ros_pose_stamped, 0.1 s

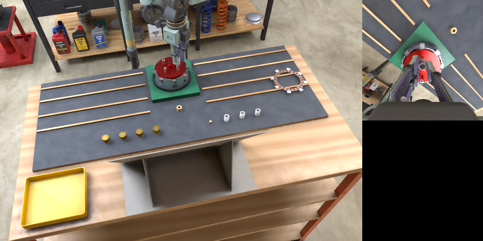R 561 29 157, 0 0 -100, 71 -70 0, 16. Base. Camera 1438 -110 926, -60 10 -79, 20 98 -3
pose: {position: {x: 0.5611, y: 0.0293, z: 0.1573}, orientation: {x: 0.923, y: 0.385, z: -0.001, w: 0.000}}
gripper: {position: 0.0161}
base: {forward: 0.0000, left: 0.0000, turn_left: 0.000}

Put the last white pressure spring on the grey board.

pose: {position: {x: 0.5866, y: 0.0387, z: 0.1697}, orientation: {x: 0.923, y: 0.385, z: 0.000, w: 0.000}}
gripper: {position: 0.0105}
base: {forward: -0.0001, left: 0.0000, turn_left: 0.000}
